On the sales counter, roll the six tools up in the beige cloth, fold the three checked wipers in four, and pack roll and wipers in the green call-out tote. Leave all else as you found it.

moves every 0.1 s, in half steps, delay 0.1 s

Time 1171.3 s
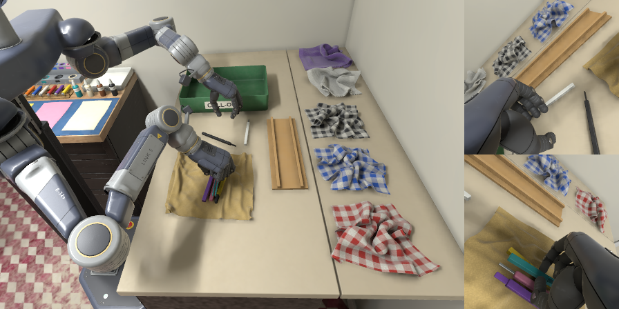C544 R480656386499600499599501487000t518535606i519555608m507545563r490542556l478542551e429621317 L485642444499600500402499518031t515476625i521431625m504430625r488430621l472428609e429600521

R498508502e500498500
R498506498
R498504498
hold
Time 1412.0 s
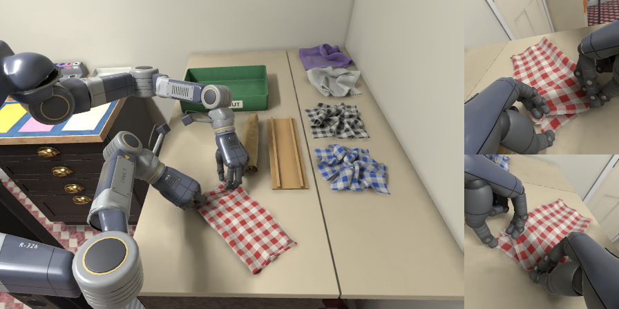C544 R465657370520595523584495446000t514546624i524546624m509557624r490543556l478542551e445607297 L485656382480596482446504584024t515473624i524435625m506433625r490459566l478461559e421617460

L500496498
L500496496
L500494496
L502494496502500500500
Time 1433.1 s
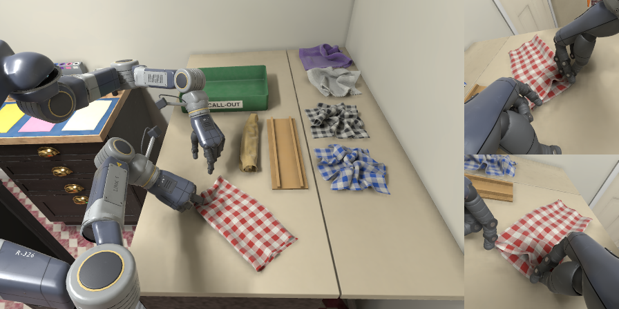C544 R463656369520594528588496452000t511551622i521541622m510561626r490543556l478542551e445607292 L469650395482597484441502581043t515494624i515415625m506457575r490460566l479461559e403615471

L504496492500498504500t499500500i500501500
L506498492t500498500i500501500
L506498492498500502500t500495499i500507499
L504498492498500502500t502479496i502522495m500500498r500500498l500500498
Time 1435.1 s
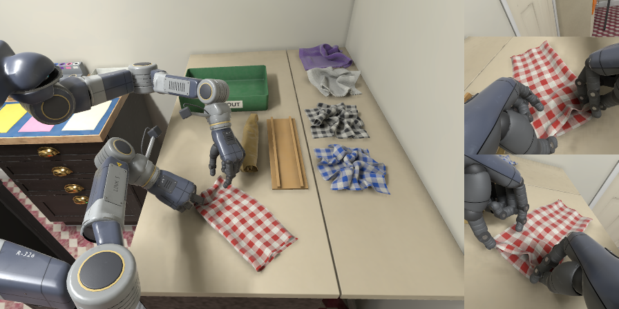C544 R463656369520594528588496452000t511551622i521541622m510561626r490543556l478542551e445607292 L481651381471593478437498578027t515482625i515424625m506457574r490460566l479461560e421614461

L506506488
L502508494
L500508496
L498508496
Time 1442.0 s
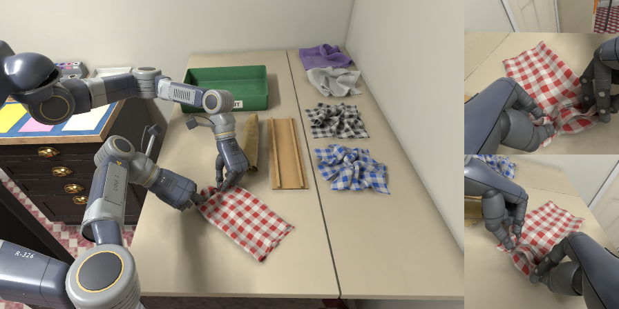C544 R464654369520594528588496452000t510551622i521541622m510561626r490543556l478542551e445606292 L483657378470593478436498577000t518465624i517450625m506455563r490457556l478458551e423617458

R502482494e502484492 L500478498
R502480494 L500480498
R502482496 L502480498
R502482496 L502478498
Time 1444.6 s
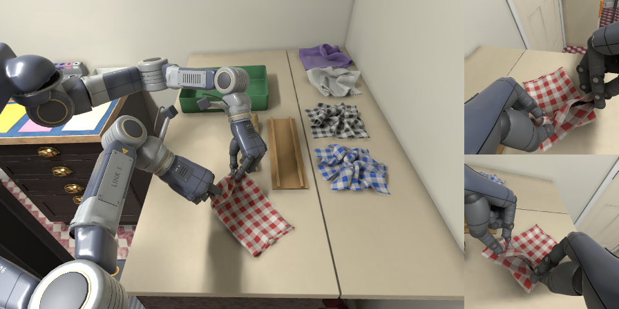C544 R477636359518594528586499449000t510551622i521541622m510561626r490543556l478542551e444596281 L495639373471593479436497577000t518465624i517450625m506455563r490457556l478458551e434605450

R519486477502502502500 L517488481502500500500
R521484477 L517488481502500500500
R521488475 L517494481502500500500
R519492477502500502500 L515498481504500500500
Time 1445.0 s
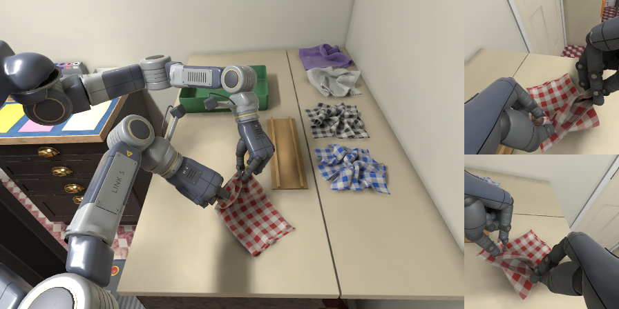C544 R482633354517594529586501448000t510551622i521541622m510561626r490543556l478542551e443595276 L499636369471594480435496576000t518465624i517450625m506455563r490457556l478458551e438602445

R519500477 L515502481
R517508479502500502500 L515506481502498498500
R517514479 L515510481502498498500
R517516479 L513514480
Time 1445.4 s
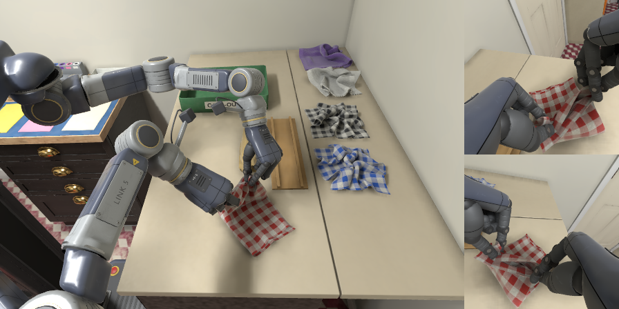C544 R487633349515594531586503449000t510551622i521541622m510561626r490543556l478542551e441597271 L504637364471594482435494576000t518465624i517450625m506455563r490457556l478458551e442601439

R517518477502502502500 L513514480502500500500
R517518477 L515514481
R517518479 L515512481504500498500
R517518479500500502500 L513512482
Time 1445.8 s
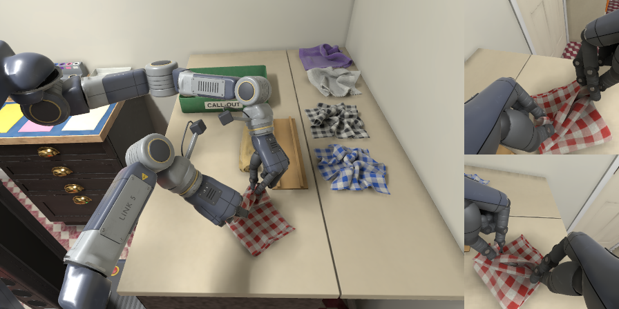C544 R491637345514594531585505448000t510551622i521541622m510561626r490543556l478542551e440599268 L507640361470594484435493576000t518465624i517450625m506455563r490457556l478458551e444602434

R517518479502500502500 L513512482
R517518479e492510488 L513514482502500500500
R515518481e493502486 L511514484
R515516481500500502500e494504490 L509514486502500498500
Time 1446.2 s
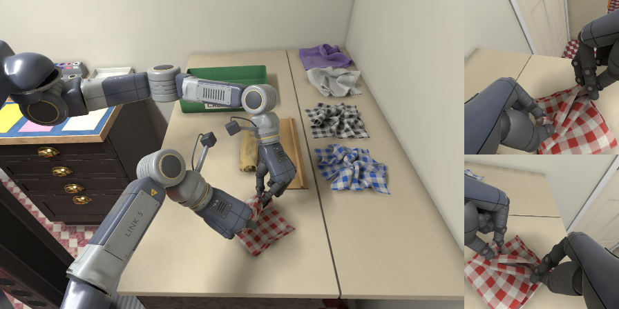C544 R496642340513594532585506448000t510552622i521541622m510561626r490543556l478542551e438601265 L511644357471595485435491575000t518465624i517450625m506455563r490457556l478458551e446602428

R513516482 L509514486
R513516484502498500500 L510512488
R513516484 L508512488502500500500
R511516484500500502500 L508514488
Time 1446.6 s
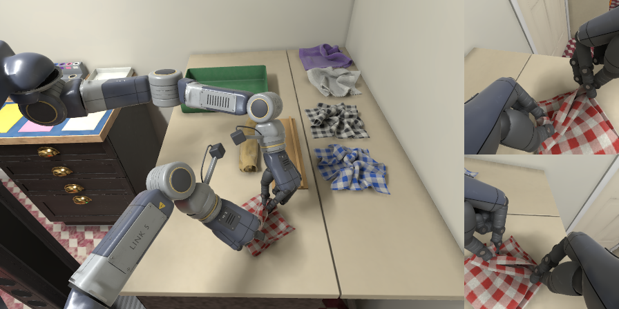C544 R499646336512594533586507449000t510552622i521541622m510561626r490543556l478542551e436603262 L514647354471595486435491575000t518465624i517450625m506455563r490457556l478458551e448603423

R509516486 L509514486
R511516486502500500500 L508512488
R511516484502500500500 L506512490
R511514486 L506512490502500498500
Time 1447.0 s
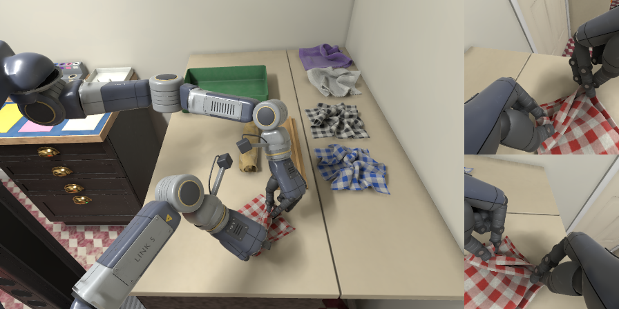C544 R502649333511594533586508449000t510552622i521541622m510561626r490543556l478542551e435606261 L516650351471595487435490575000t518465624i517450625m506455563r490457556l478458551e449604418

R508512488500500502500 L506510490
R506510490 L504506492
R504508492 L502504496
R502504496 L500502498500500500500
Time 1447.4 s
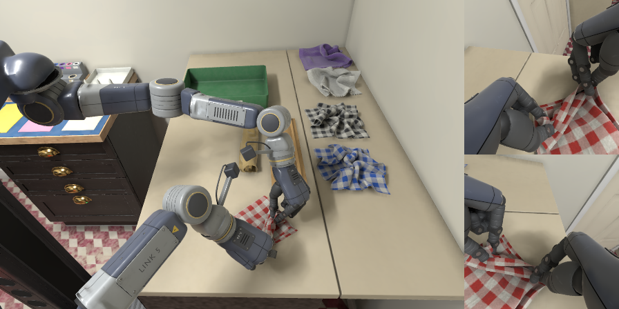C544 R505653330509594534586510449000t510552622i521541622m510561626r490543556l478542551e434607260 L518653349471595488435490575000t518465624i517450625m506455563r490457556l478458551e449604413

R500500498
hold
hold
hold
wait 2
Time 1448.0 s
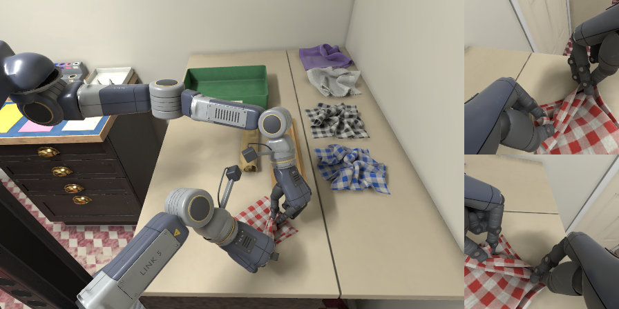C544 R505653330509594534586510449000t510552622i521541622m510561626r490543556l478542551e434608260 L519653348471595488435490575000t518465624i517450625m506455563r490457556l478458551e449604412

R498500502 L494498504
hold
R496498502 L496498502
hold
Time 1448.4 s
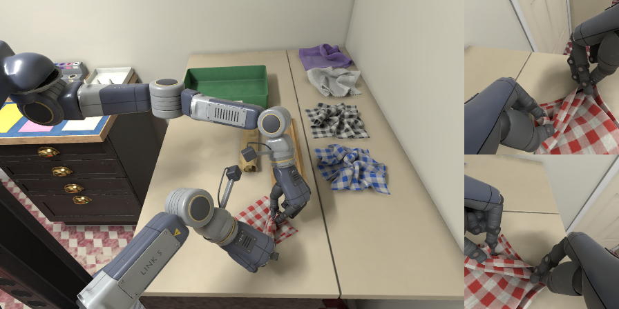C544 R505654330509594534586510449000t510552622i521541622m510561626r490543556l478542551e434608260 L518653349471595488435490575000t518465624i517450625m506455563r490457556l478458551e449604413

R498498500
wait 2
R496500500
R494500498500500498500 L498500498498500500500
R494500496 L498500496
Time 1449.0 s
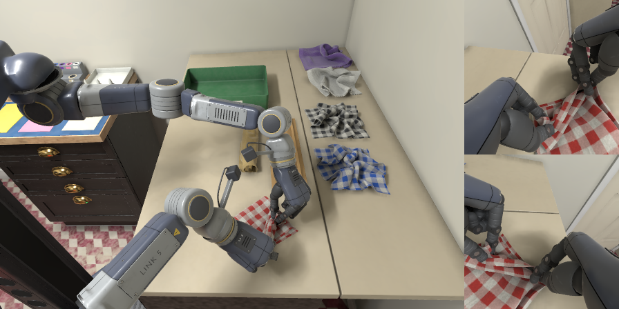C544 R505654330510594534586509449000t510552622i521541622m510561626r490543556l478542551e434608260 L519653349471595488435490575000t518465624i517450625m506455563r490457556l478458551e449604413

R494502496500500498500 L498502496498502500500
R492502496500500496500 L500502496496502498500
R492502496 L498502494
R494502498500502498500e498498496 L498500496
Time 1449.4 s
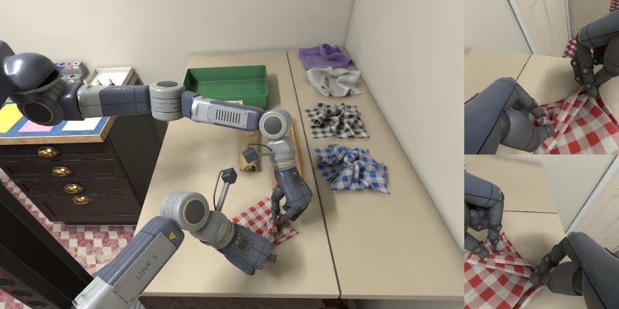C544 R504654329512593534586508449000t510552622i521541622m510561626r490543556l478542551e433609258 L519654347472595486436492576000t518465624i517450625m506455563r490457556l478458551e449605411

R494500498e498496496 L498500498498500500500
R496498498500500498500
hold
R498500500
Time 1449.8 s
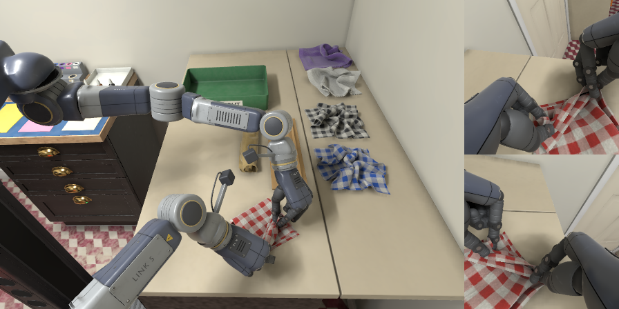C544 R504654328513593534586507449000t510552622i521541622m510561626r490543556l478542551e432609257 L519654347472595485436493576000t518465624i517450625m506455563r490457556l478458551e449605411

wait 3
Rt505508495m497506499
Rt503490500m497508499
Rm497508499
Rt502484502m496509499
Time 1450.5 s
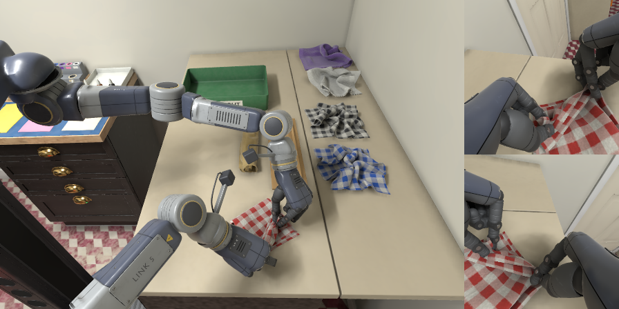C544 R504655328513593534586507449000t509546621i519536619m507568625r490543556l478542551e432609257 L519654347472595485436493576000t518465624i517450625m506455563r490457556l478458551e449605411

Rt501478503m497510500
Rt502479503
hold
hold
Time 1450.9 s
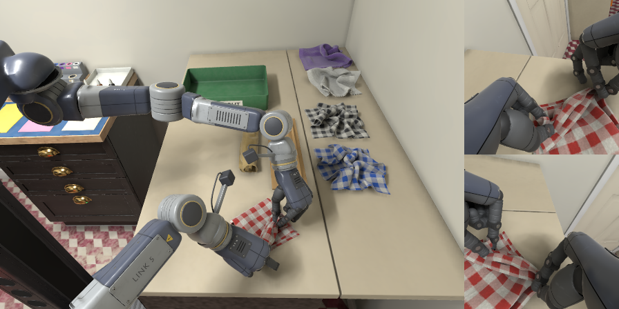C544 R504655328513593534586507449005t506534622i517530616m504577625r490543556l478542551e432609257 L519654347472595485436493576000t518465624i517450625m506455563r490457556l478458551e449605411

Rt504491502
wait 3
Lt502464482i507535478
Lt500480491i503517490m500501504r500502502l501501502
Lt498504499i499490500m500501509r500502506l501502505
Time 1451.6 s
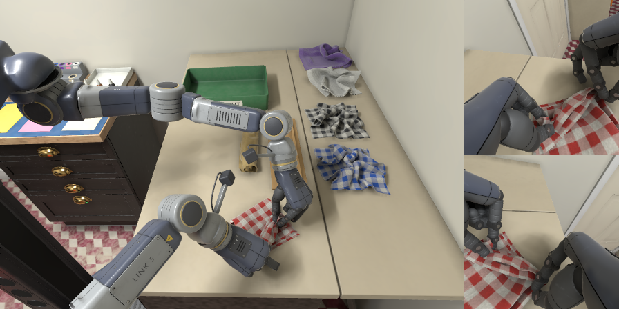C544 R504655328513593534586507449015t508524624i517530616m504578625r490543556l478542551e432609257 L519654347472595485436493576000t518465624i517450625m506455563r490457556l478458551e449605411

Lt497516500i497475501m500500508
Lt497519501i497474500m500500506r500501505l500501504
Li498481500r500500502
Lt500505500i500494499m500500502r500500502l500500502
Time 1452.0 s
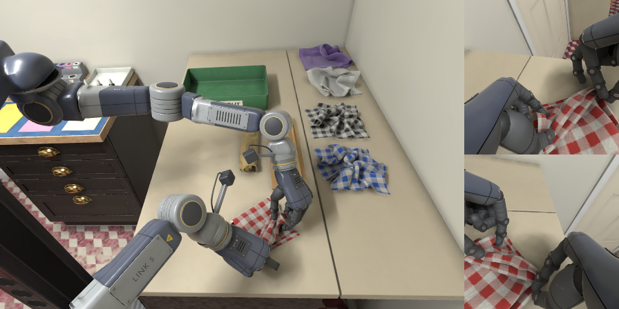C544 R504655328513593534586507449015t508524624i517530616m504578625r490543556l478542551e432609257 L519654347472595485436493576018t515476624i515431626m507456571r490459562l479460556e449605411

Li500501500m500500502r500500502
Lt500499500r500500502l500500502
Lr500500502
hold
Ll501500501
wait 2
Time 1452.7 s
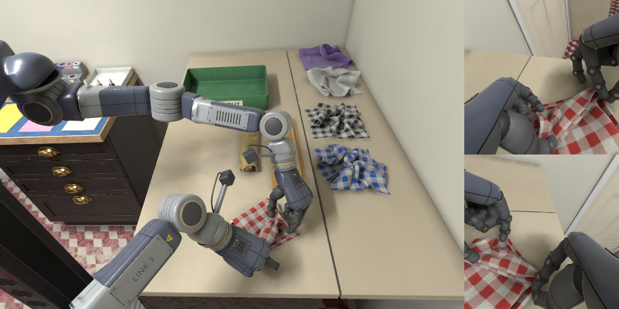C544 R504655328513593534586507449015t508524624i517530616m504578625r490543556l478542551e432609257 L519654347472595485436493576025t515481624i515426625m507456574r490459566l479461559e449605411

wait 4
Ri502506503m500513500
Rm500516501
Ri502506503m500516501
Ri503506503m500514500
Ri502507502
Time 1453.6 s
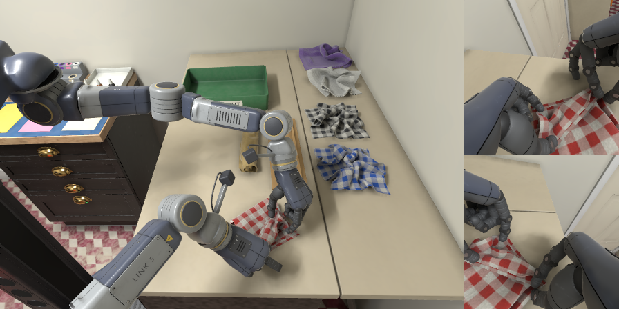C544 R504655328513593534586507449027t510523624i519536619m504594626r490543556l478542551e432609257 L519654347472595485436493576025t515481624i515426625m507456574r490459566l479461559e449605411

Ri500507502
Ri500507502
Ri500507502
Ri500507501
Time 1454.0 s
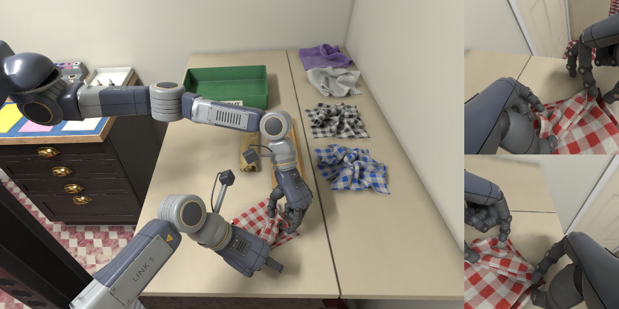C544 R504655328513593534586507449035t510523624i520544621m504601626r490543556l478542551e432609257 L519654347472595485436493576025t515481624i515426625m507456574r490459566l479461559e449605411

Ri500507501
Ri500507501
Ri500509502
Ri500510502
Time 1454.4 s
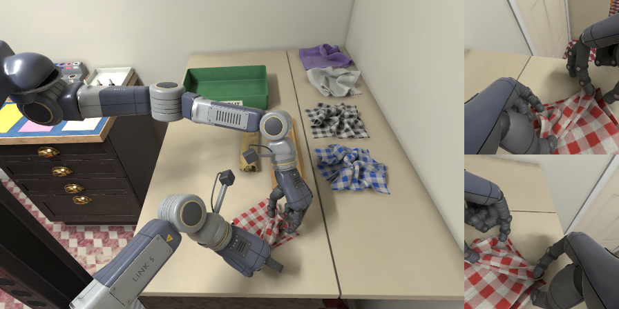C544 R504655328513593534586507449039t510523624i520554623m504601626r490543556l478542551e432609257 L519654347472595485436493576025t515481624i515426625m507456574r490459566l479461559e449605411

Ri500510502
Ri500510501
Ri501511501
hold
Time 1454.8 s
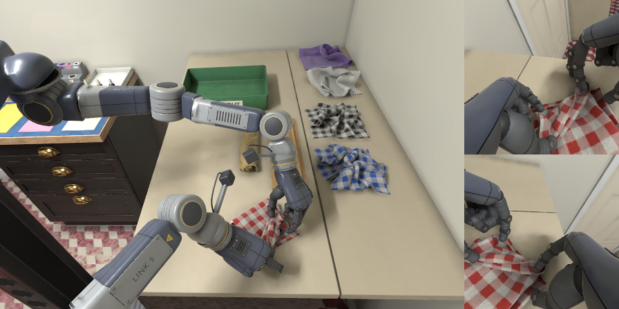C544 R504655328513593534586507449046t510523624i521567625m504601626r490543556l478542551e432609257 L519654347472595485436493576025t515481624i515426625m507456574r490459566l479461559e449605411

hold
R496498500i500501500
R496494498 L496496502
R496492498 L496492502
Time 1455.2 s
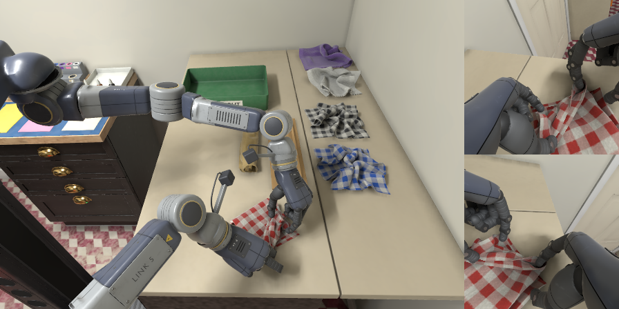C544 R503654328513593534586507449048t510523624i521571625m504601626r490543556l478542551e432609257 L519654347472595485436493576025t515481624i515426625m507456574r490459566l479461559e449605411

R496490496 L496490502
R496486494 L496488504
R494484494 L496486506500500498500
R494484496 L494486504
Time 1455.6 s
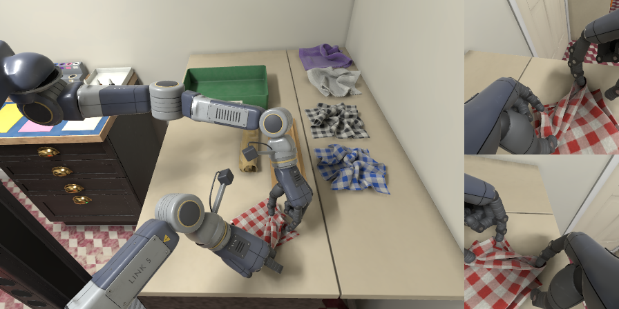C544 R503652327513593534585507449048t510523624i521571625m504601626r490543556l478542551e432608256 L519652347472595485436493576025t515481624i515426625m507456574r490459566l479461559e449604411

R494486494 L494486504
R494488494 L496488506e502486500
R494488496 L496490504e502488498
R496490498 L496492502
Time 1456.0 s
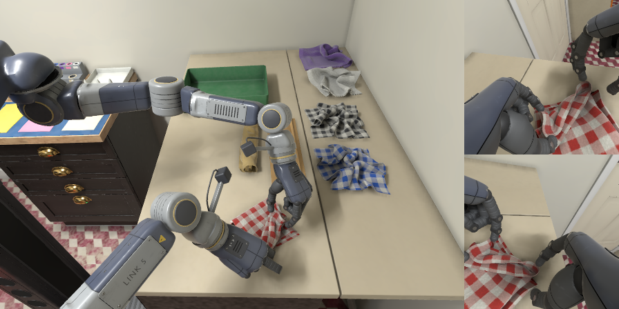C544 R502649326513593534586507449048t510523624i521571625m504601626r490543556l478542551e431607255 L519650348473595485436493576025t515481624i515426625m507456574r490459566l479461559e449603413

R498494498
hold
hold
hold
R498496504498502498500 L496494506498496500500
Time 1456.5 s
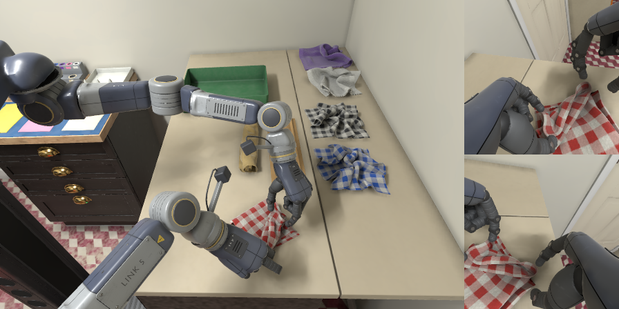C544 R502648325513593534586507449048t510523624i521571625m504601626r490543556l478542551e431606254 L519649348473595485436493576025t515481624i515426625m507456574r490459566l479461559e449602414

R498494508496504494500 L494488512498494498500
R495492514494508490500 L491482524498492496500
R495492518492510488500 L491478530496490496500
R497490522493510486500 L491474532496488498500
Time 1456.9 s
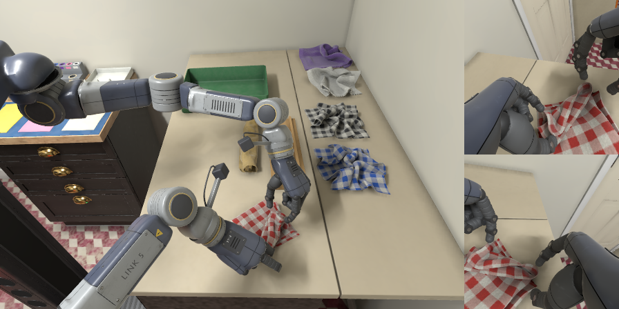C544 R502648326518593531584502446048t510523624i521571625m504601626r490543556l478542551e432606256 L518647350474595483433495574025t515481624i515426625m507456574r490459566l479461559e448602420

R497490522493512484500 L491472532496488498500
R499494518493512486500 L491474534496486496500
R503498516492510488500 L493474538496484496500
R505502514494510488500 L494476544496482498500
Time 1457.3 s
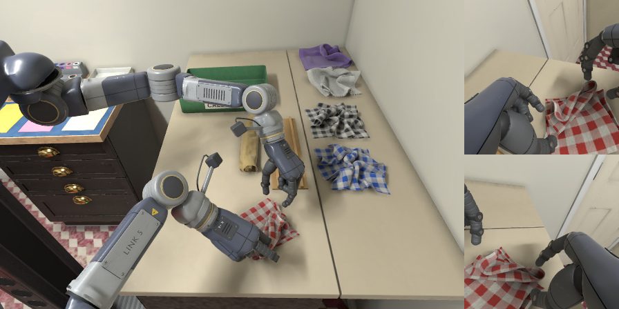C544 R502646331531592524578490439048t510523624i521571625m504601626r490543556l478542551e436605262 L517641357479595478426499567025t515481624i515426625m507456574r490459566l479461559e445602431

R507506514496510488500 L496476552494478496500
R510508512496510490500 L498478556494476496500
R510510510496508492500 L498478558496476496500e472492549
R506512504498506494500e509506516 L498478556496474496500e470486545
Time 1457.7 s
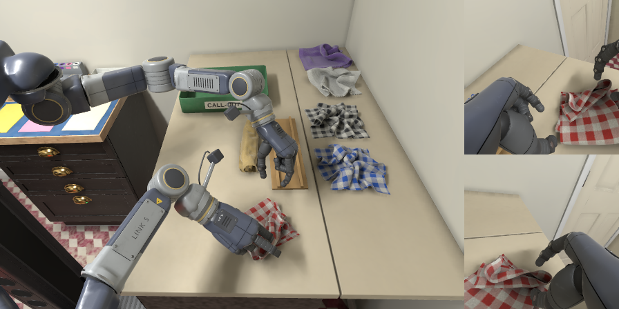C544 R505647333540590518572481434048t510523624i521571625m504601626r490543556l478542551e439606268 L517636368486595471416504553025t515481624i515426625m507456574r490459566l479461559e439601443

R504512500 L498478556494474498500e472490541
R504510500500502498500 L498478554494476496500e471488537
R502512500 L498480550496478496500e471494533
R502510498 L499484538498482498500e481492521
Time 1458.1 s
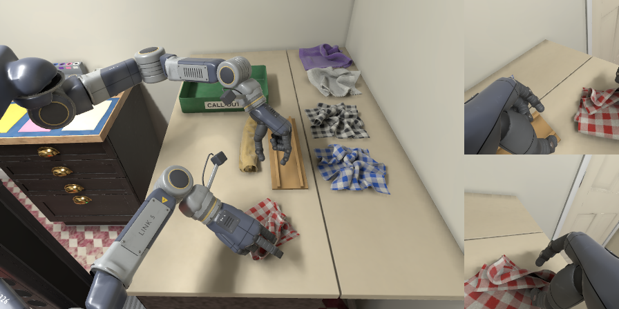C544 R507650334544589516569478432048t510523624i521571625m504601626r490543556l478542551e440608271 L517632381495594466407508536025t515481624i515426625m507456574r490459566l479461559e432599453

R500508498 L497492524498488498500
L498494512
R498500498
hold
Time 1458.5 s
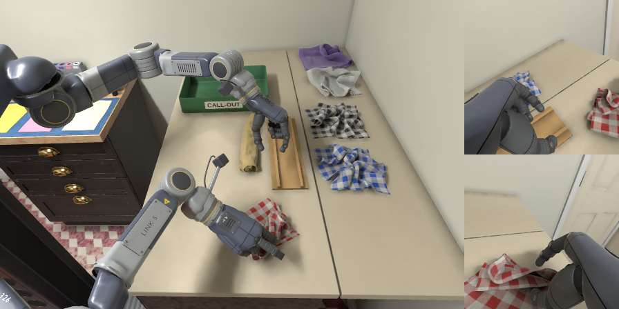C544 R507652334544589516569478431048t510523624i521571625m504601626r490543556l478542551e440609271 L517630387500593464404510526025t515481624i515426625m507456574r490459566l479461559e428597457

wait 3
L498498496
R498498498
L498498496
hold
